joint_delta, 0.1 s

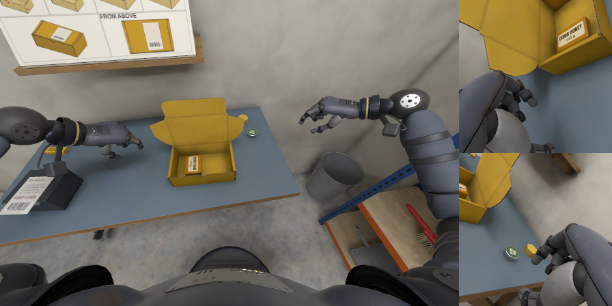R joints 30 56 -10 101 105 -70 -43, 523 -268 994, 20 38 -91, 42 80 42, 21, tips 15 22 124, 16 72 126, 6 44 75, -10 40 66, -21 39 60. L joints 48 92 -48 126 95 -48 -29, 438 325 960, 23 12 -97, -54 84 -3, 35, tips 15 -12 125, 15 -81 126, 6 -44 74, -10 -40 67, -21 -39 59. Torso joints 648. Base. Head 0 52. Camera 125 0 1352, 62 0 -79, 0 -100 0

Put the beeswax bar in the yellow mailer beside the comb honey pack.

R501500499500499500501501t500500500i500501499m500500500r500500499l500500500 L483544485459509539496499t500500500i500500500m500500500r500500500l501500499 B500500500 E500500
